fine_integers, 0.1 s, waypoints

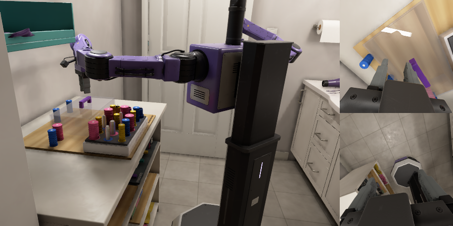R 353 -372 1062, 0 0 -100, -83 -55 0, 94. L 518 464 943, -1 -1 -100, -100 -2 1, 38. Camera -654 828 1266, 75 -56 -34, -59 -81 4
35306,-37173,106218,-27662,14879,-1,9400,51789,46411,94275,22388,-21838,-73,3770

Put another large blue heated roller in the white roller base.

35321,-37096,106254,-27683,14843,8,9400,53784,48871,93857,21949,-22425,-13,3770
